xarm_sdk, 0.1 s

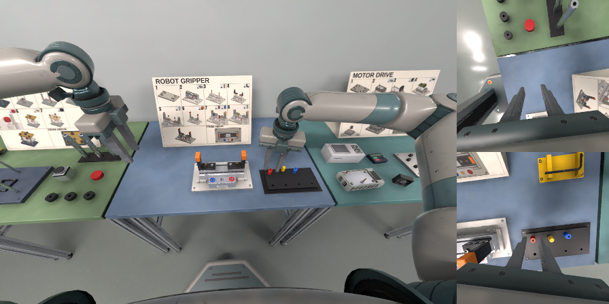R 472 -189 59, 0 0 -100, -26 -96 0, 33. L 482 290 157, 0 0 -100, 100 -3 0, 43. Base. Camera 134 -4 523, 67 -4 -74, -6 -100 0
right.set_servo_cartesian([472.3, -188.8, 58.9, 179.8, 0.2, -15.3])
right.set_gripper_position(218)
left.set_servo_cartesian([482.0, 290.4, 157.2, 179.8, 0.0, 88.4])
left.set_gripper_position(287)
base.move(0.0, 0.0, 0.0)

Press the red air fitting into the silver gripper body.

right.set_servo_cartesian([472.3, -188.4, 40.1, 179.9, 0.2, -15.3])
left.set_servo_cartesian([482.2, 290.4, 157.1, 179.9, 0.0, 88.4])
